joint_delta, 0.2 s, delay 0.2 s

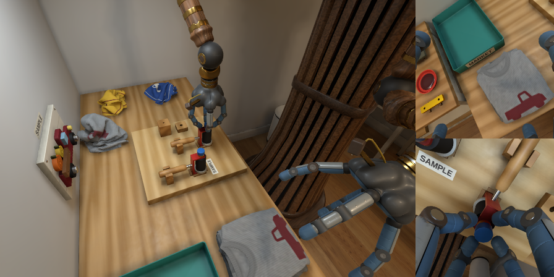R joints 28 89 -147 109 60 -39 -142, 501 -186 139, 1 0 -100, -51 -86 0, 37, tips 0 -28 179, 28 0 179, 0 28 179, -28 0 179. L joints 26 -7 0 121 32 -84 65, 603 325 275, 62 -29 -73, -16 -96 24, 195, tips 0 110 179, 110 0 179, 0 -110 179, -110 0 179. Torso joints 607. Base. Camera 923 337 699, -46 -56 -69, -79 61 3

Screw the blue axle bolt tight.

R521485520500500476494477t500513500i487500499m500487500r513500500 B500500500
